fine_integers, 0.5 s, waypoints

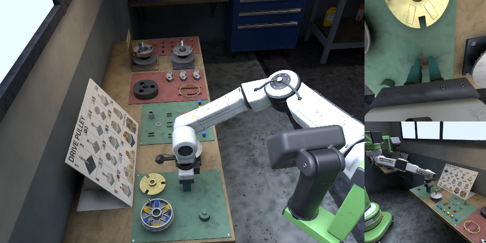R 845 97 12, 0 0 -100, 75 -67 0, 22. Base. Camera 376 523 914, 54 -49 -68, -70 -72 -4
84482,9742,1207,-28654,-12851,-67,2150,0,0,0

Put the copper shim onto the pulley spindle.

92435,1434,15427,-28673,-12869,-81,1363,0,-1,0
